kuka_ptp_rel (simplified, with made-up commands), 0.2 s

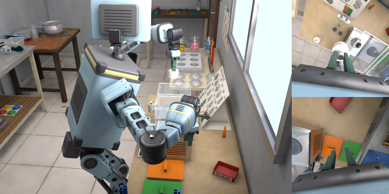R joints 135 96 -107 137 92 -95 42, 300 -404 241, 0 0 -100, 0 -100 0, 29. L joints 133 21 -84 96 111 -102 65, 443 59 406, -1 1 -100, -23 -97 0, 20. Torso joints 437. Base. Camera -242 -1356 1109, 29 82 -50, 94 -35 -3

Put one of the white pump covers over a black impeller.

R: PTP_REL {A1 0.14, A2 -0.01, A3 0.15, A4 0.04, A5 0.14, A6 -0.14, A7 0.06}
L: PTP_REL {A1 1.66, A2 -7.29, A3 -0.62, A4 -5.27, A5 0.81, A6 1.33, A7 4.22}
L: GRIP(0.0)
